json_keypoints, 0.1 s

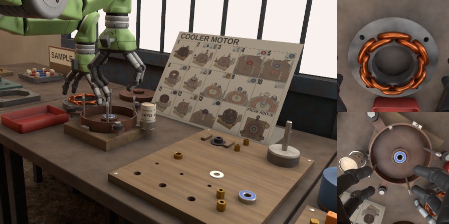R 513 17 115, 1 -1 -100, -57 82 -1, 61, tips 19 -38 139, 18 38 139, -18 38 139, -18 -38 139. L 556 243 21, -1 0 -100, 11 -99 0, 126, tips 18 90 136, 18 -90 136, -18 -90 136, -18 90 136. Base. Camera 17 -644 307, 69 66 -30, 70 -71 6
{"right": {"points": [511.8, 17.6, 234.7, 535.8, -16.6, 115.2, 490.1, 50.2, 114.3], "thumb": [18.6, -38.4, 139.3], "index": [18.4, 38.5, 138.6], "middle": [-18.4, 38.3, 138.9], "ring": [-18.4, -38.1, 138.9]}, "left": {"points": [556.9, 243.0, 140.9, 564.4, 170.8, 20.6, 547.9, 316.0, 21.2], "thumb": [18.4, 89.8, 136.2], "index": [18.4, -89.8, 136.1], "middle": [-18.4, -89.8, 136.1], "ring": [-18.4, 89.8, 136.1]}, "base": [0.0, 0.0, 0.000]}

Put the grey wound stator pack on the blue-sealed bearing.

{"right": {"points": [534.6, -35.9, 245.8, 557.5, -70.2, 126.2, 512.3, -4.0, 125.4], "thumb": [18.6, -37.9, 137.9], "index": [18.4, 38.5, 138.8], "middle": [-18.4, 38.0, 139.1], "ring": [-18.4, -37.8, 139.1]}, "left": {"points": [555.6, 242.5, 125.5, 563.8, 170.4, 5.2, 547.3, 315.6, 5.8], "thumb": [18.4, 90.2, 136.8], "index": [18.4, -90.1, 135.9], "middle": [-18.4, -90.1, 135.9], "ring": [-18.4, 90.1, 135.9]}, "base": [0.0, 0.1, 0.000]}
